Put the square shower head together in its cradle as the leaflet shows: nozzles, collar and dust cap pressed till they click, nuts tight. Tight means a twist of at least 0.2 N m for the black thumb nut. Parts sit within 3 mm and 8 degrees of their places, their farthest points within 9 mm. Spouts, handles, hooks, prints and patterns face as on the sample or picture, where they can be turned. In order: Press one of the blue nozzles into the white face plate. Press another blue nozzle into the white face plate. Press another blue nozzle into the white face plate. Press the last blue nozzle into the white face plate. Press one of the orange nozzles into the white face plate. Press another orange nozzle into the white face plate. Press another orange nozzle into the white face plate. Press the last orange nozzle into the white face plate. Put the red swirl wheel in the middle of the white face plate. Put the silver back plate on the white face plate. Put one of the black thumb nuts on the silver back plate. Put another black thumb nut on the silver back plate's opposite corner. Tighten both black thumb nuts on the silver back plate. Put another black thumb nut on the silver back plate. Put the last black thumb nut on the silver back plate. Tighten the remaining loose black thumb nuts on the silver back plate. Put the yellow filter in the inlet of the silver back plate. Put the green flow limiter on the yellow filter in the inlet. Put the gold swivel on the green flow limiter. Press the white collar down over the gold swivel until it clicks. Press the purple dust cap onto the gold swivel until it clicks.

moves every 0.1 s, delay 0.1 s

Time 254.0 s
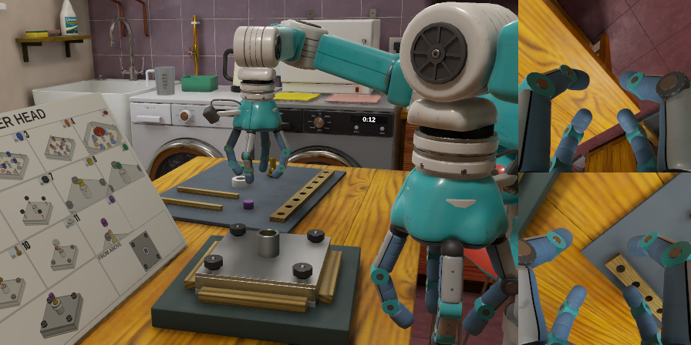C516 R497568488500600499529501596060t500458623i532500624m500532624r468500624e523515554 L535561352500600500598500479038t500526623i526500623m500474623r474500623e590512303

R498500548t500512500i494500500m500494500r506500500
R498500548500499500500i498500499m500497499r502500499
R497501549t500503498i491500497m500491497r509500497
R497501549500499500500t500504500i498500500m500499500r501500500
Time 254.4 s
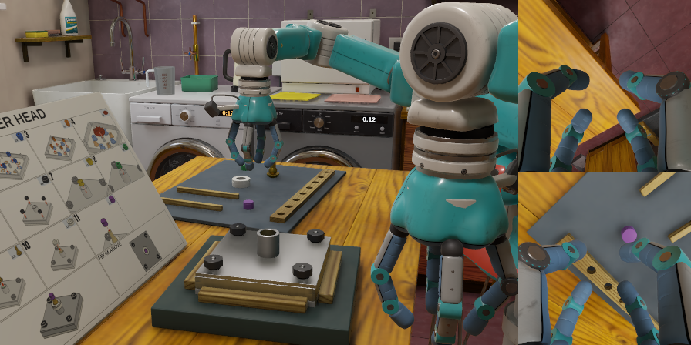C516 R496569509499600499528501596041t500471623i525500623m500525623r475500623e536516568 L535561352500600500598500479038t500526623i526500623m500474623r474500623e590512303

R497500548t500503499i497500499m500497499r503500499
R497500548501499500500t500506499i495500498m500494498r505500498
R497501548t500502501i502500501m500502501r498500501
R497501548500499499500t500501500i498500500m500499500r502500500
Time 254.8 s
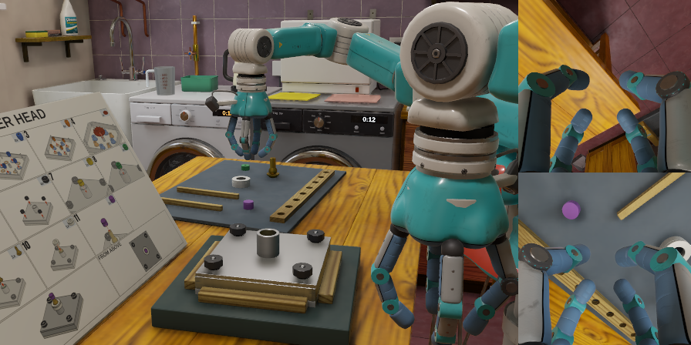C516 R494570530499600500526500596031t500476622i520500621m500520621r480500621e549515576 L535561352500600500598500479038t500526623i526500623m500474623r474500623e589512303

R497501549t500500501i504500502m500505502r496500502
R498501548500499500500
R498501548
R497500548
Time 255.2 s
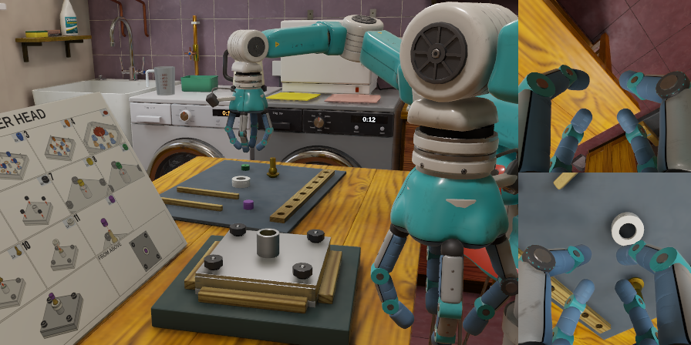C516 R493571551500600499525500597034t500476623i523500623m500523623r477500623e559514580 L535561352500600500598500479038t500526623i526500623m500474623r474500623e589512303

R497500549500499500500
R497501548
R497502548
R497506546501499500500
